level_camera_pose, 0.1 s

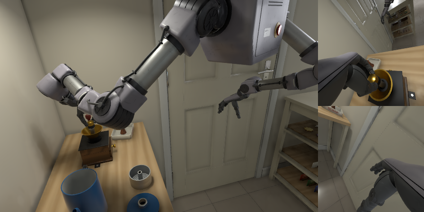R 377 509 970, 0 100 0, -69 0 72, 96, tips 15 -12 123, 26 105 124, 5 106 125, -16 106 122, -40 102 103. L -334 375 720, 0 100 1, -62 0 -79, 20, tips 15 -28 124, 22 -65 125, 5 -63 125, -12 -42 56, -28 -40 51. Base. Camera 1360, -3 41 91, 100 7 0
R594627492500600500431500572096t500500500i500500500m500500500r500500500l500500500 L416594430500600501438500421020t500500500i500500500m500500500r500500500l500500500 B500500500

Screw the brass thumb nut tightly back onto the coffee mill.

L416594430500600499436500423021i500499500m500499500r500501501l500501501
